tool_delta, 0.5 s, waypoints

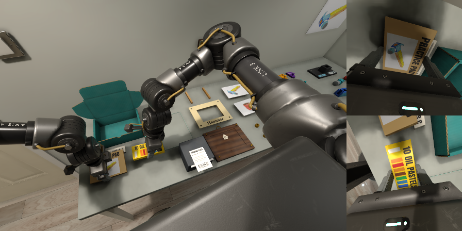R -102 578 283, -24 97 -6, -28 -1 96, 58. L -287 640 235, -4 99 14, -33 -15 93, 105. Base. Head -26 52. Camera 669, 0 78 62, 100 0 0

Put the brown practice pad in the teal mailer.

R500500500500500500496 L494517447501500500493 B500500500
